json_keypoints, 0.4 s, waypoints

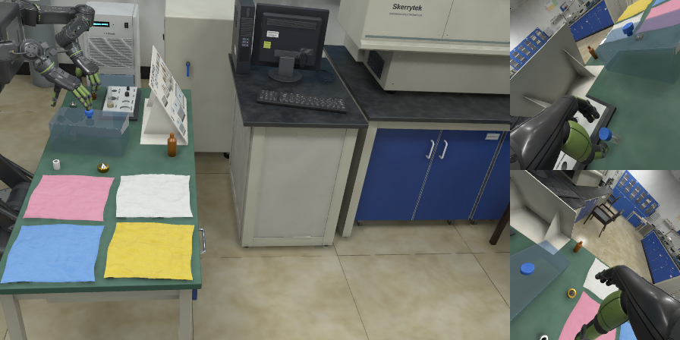R 385 -421 1066, 0 0 -100, 100 0 0, 96, tips 15 -12 123, 21 106 124, 4 106 125, -13 107 122, -28 104 102. L 358 34 913, 1 -1 -100, -86 50 -2, 46, tips 15 -16 124, 24 -77 125, 6 -78 125, -10 -40 66, -21 -39 60. Base. Camera 766 -2099 1918, 14 83 -55, 99 -10 9
{"right": {"points": [384.9, -421.0, 1186.0, 326.8, -420.7, 1066.1, 442.8, -420.8, 1065.9], "thumb": [14.9, -12.0, 123.1], "index": [21.1, 105.6, 124.2], "middle": [3.9, 106.3, 125.3], "ring": [-12.6, 106.7, 121.6], "little": [-28.2, 104.4, 102.2]}, "left": {"points": [356.7, 34.7, 1033.1, 329.8, 50.2, 912.6, 387.0, 16.8, 913.7], "thumb": [15.3, -16.2, 124.4], "index": [23.8, -77.3, 125.5], "middle": [6.2, -77.7, 124.8], "ring": [-9.8, -40.1, 66.2], "little": [-21.4, -39.3, 59.6]}, "base": [0.0, 0.0, 0.000]}

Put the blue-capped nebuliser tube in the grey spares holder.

{"right": {"points": [384.9, -420.7, 1186.0, 326.8, -420.5, 1066.1, 442.8, -420.6, 1066.0]}, "left": {"points": [357.0, 34.8, 999.2, 328.3, 50.0, 879.0, 386.2, 16.9, 879.5], "thumb": [15.3, -16.3, 124.5], "middle": [6.1, -78.4, 124.7], "ring": [-9.9, -40.6, 65.7], "little": [-20.8, -39.4, 59.0]}}
